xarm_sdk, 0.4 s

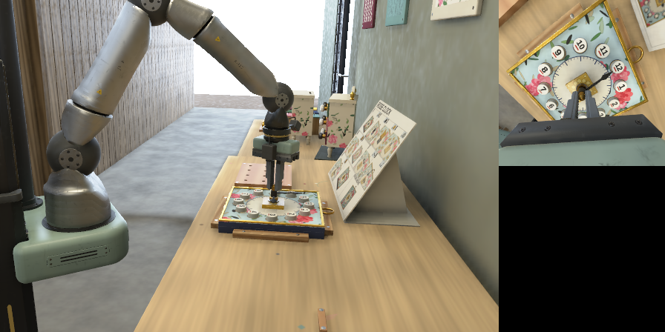R 495 -150 87, 0 0 -100, 46 -89 0, 12. Base. Camera -126 -1064 453, 49 83 -28, 86 -51 3
arm.set_servo_cartesian([495.4, -150.1, 86.9, -180.0, 0.0, 27.1])
arm.set_gripper_position(97)
base.move(0.0, 0.0, 0.0)

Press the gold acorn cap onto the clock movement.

arm.set_servo_cartesian([495.7, -150.2, 90.8, -180.0, -0.1, 27.1])
arm.set_gripper_position(174)
